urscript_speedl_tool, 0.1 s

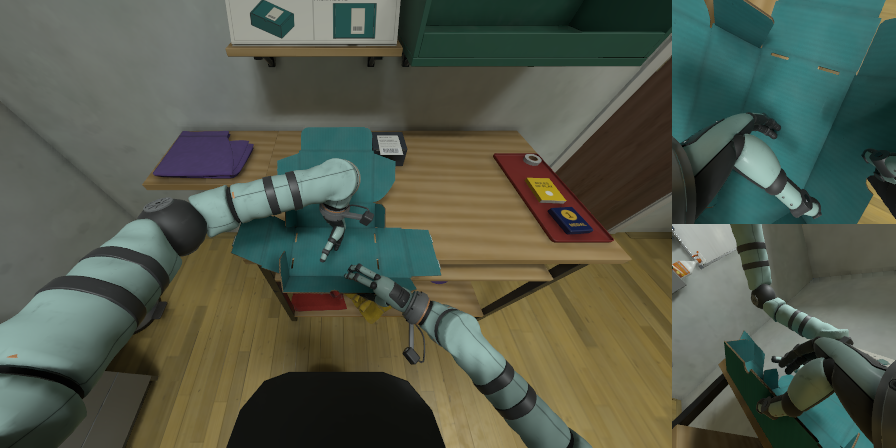R 43 474 194, -70 57 44, -46 -82 32, 49, tips 15 7 105, 18 68 105, 3 68 105. L -17 486 276, -32 70 -64, -22 -71 -67, 81, tips 13 15 101, 18 -94 98, 3 -92 103. Base. Head 0 43. Camera 1313, 0 80 60, 100 0 0

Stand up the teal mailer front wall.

speedl(in_tool([-0.112, 0.103, 0.019, 0.20, 0.09, 0.16]), a=5) # right
rq_move(144) # right
set_thumb([-0.012, 0.008, 0.000]) # right
set_index([0.000, 0.000, 0.000]) # right
set_middle([0.000, 0.000, 0.000]) # right
speedl(in_tool([0.000, 0.000, 0.000, 0.00, 0.00, 0.00]), a=5) # left
rq_move(0) # left
set_thumb([0.000, 0.000, 0.000]) # left
set_index([0.000, -0.003, 0.011]) # left
set_middle([0.000, 0.000, 0.000]) # left
set_base([0.000, 0.000, 0.00])
set_head([0.00, 0.00])
